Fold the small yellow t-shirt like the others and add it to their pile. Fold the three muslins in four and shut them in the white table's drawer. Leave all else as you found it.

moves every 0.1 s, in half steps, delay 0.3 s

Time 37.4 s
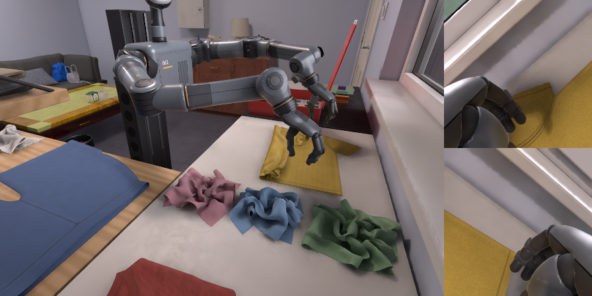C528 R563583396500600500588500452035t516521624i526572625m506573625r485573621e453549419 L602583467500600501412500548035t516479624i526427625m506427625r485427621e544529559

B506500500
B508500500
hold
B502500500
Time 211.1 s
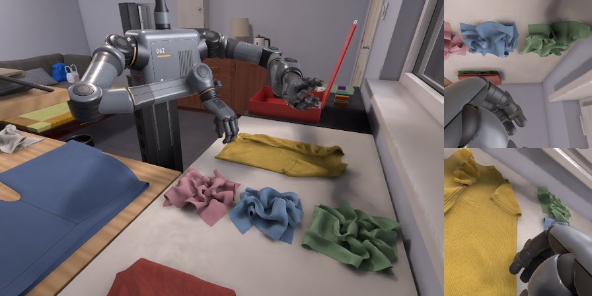C528 R509588437500600500572500431029t516524623i526569625m506569624r485570621e409551415 L572541405537466414547427549026t516474624i525432624m506432624r486432621e563540546

L545578555526462582500e500510519
L539580565526458585500e499510522
L533580574525456588500e498512527
L520574576524456586500e498510524
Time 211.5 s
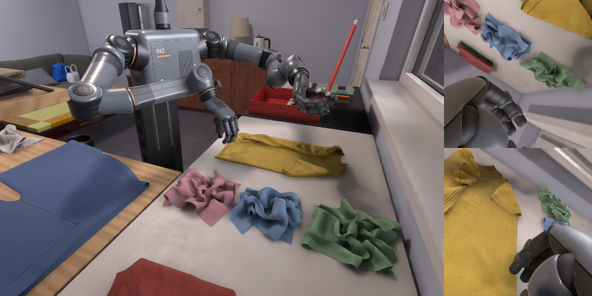C528 R509588437500600500572500431029t516524623i526569625m506569624r485570621e409552415 L585556414567510426568452555026t516474624i525432624m506432624r485432621e563542550

L503564575523458582500e498508524
L490552569522462575500e498506524
L482540562521468569500e498506520
L476530557521472562500e498506515
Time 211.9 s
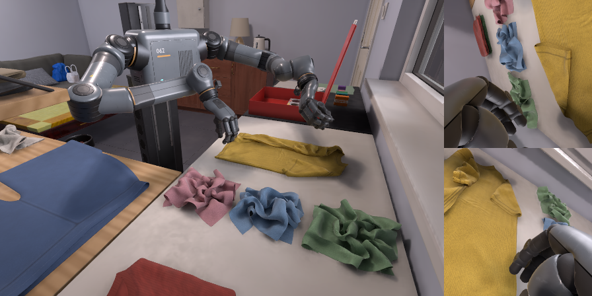C528 R509588437500600500573500431029t516524623i526569625m506569624r485570621e409551415 L590575431561566455568487573026t516474624i525432624m506432624r486432621e562545556

L473518549519478554500
L475510541516482546500
L477506535514484538500
L479502527511488531500
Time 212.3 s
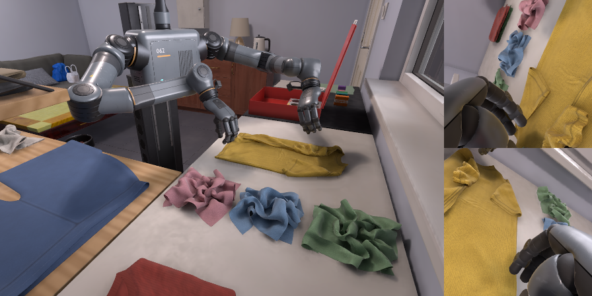C528 R509588437500600500572500431029t516524623i526569625m506569624r485570621e409551415 L585584446527594479550504586026t516474624i525432624m506432624r486432621e562546561

L484500519510492524500
L489500513506496517500
L494500506502498508500
hold
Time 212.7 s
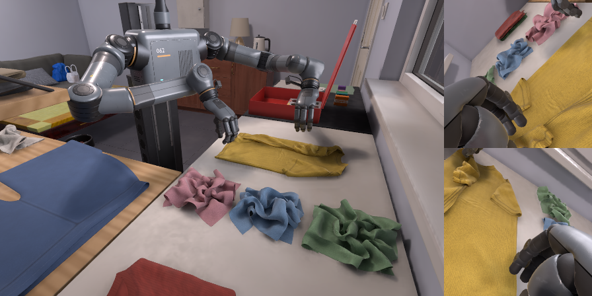C528 R509588437500600500572500431029t516524623i526569625m506569624r485570621e409551415 L579585453502599490539508592026t516474624i525432624m506432624r485432621e562545563

hold
L513510499500502500500t500497500i500503500m500503500r500503500
L526520496t501495499i500501500m500501500r500505500
L532524495500502500500t502483496i499507499m500504499r500505500
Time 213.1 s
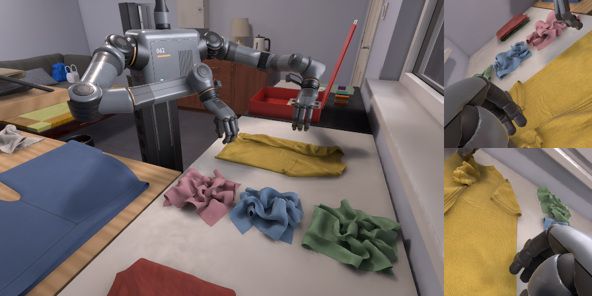C528 R509588437500600500572500431029t516524623i526569625m506569624r485570621e409551415 L578585454497600492537509593026t516474624i525432624m506432624r486432621e562546563

L534522494500504500500t500496500i500503500m500504500r500504500
L532520495i500503500m500504500r500505500
L529522494500502500500t499503502i500502501m500504501r500505500
L519520496t500499501i500503501m500504501
